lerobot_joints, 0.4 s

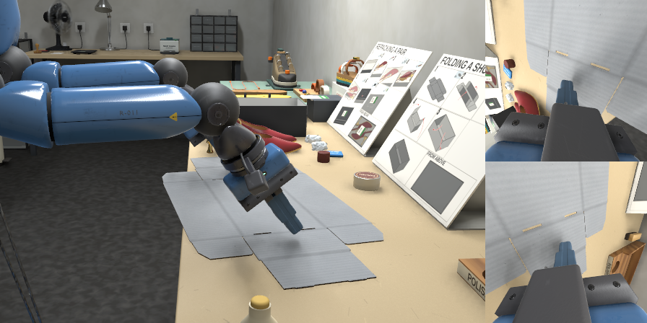R joints -10 13 78 1 -56 -92, 633 -112 837, 56 11 -82, 80 17 57, 0. L joints 6 -1 96 -4 -59 -84, 551 279 837, 56 12 -82, -80 -16 -57, 0. Torso joints 733. Camera 493 -896 1158, 7 96 -27, 100 -7 2
{"right_j1.pos": -10.4, "right_j2.pos": 12.9, "right_j3.pos": 78.1, "right_j4.pos": 0.7, "right_j5.pos": -56.3, "right_j6.pos": -91.9, "right_grip.pos": 0, "left_j1.pos": 6.2, "left_j2.pos": -1.4, "left_j3.pos": 95.6, "left_j4.pos": -3.8, "left_j5.pos": -59.4, "left_j6.pos": -83.7, "left_grip.pos": 0, "t1.pos": 733.3}

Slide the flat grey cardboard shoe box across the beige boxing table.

{"right_j1.pos": -10.5, "right_j2.pos": 13.4, "right_j3.pos": 76.0, "right_j4.pos": 0.6, "right_j5.pos": -54.7, "right_j6.pos": -91.9, "right_grip.pos": 0, "left_j1.pos": 6.2, "left_j2.pos": -1.2, "left_j3.pos": 93.8, "left_j4.pos": -3.9, "left_j5.pos": -57.8, "left_j6.pos": -83.6, "left_grip.pos": 0, "t1.pos": 733.3}
